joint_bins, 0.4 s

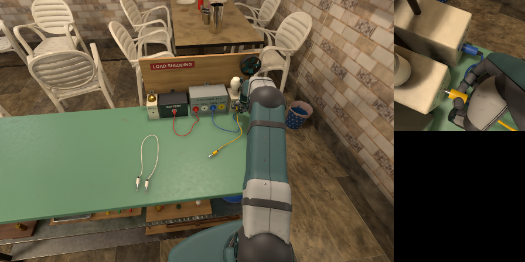R joints 24 62 63 36 91, 732 -259 41, 50 44 -75, -15 -81 -57, 1, tips 15 35 106, 18 57 108, 7 45 63. Torso joints 600. Base. Head -15 49. Camera 12 154 769, 64 -17 -75, -26 -97 0

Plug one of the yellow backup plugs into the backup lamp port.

127 135 115 135 129 0 128 128 128 128 128 128 128 128 128 128 128 128 128 128 128
